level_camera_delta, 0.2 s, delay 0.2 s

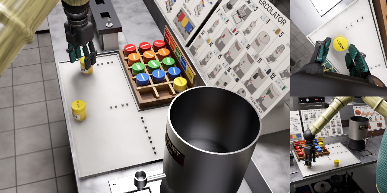R -199 769 982, 0 100 0, 85 0 -53, 54. Camera 842, 2 69 72, 100 -2 0

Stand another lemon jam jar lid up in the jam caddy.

R500515500
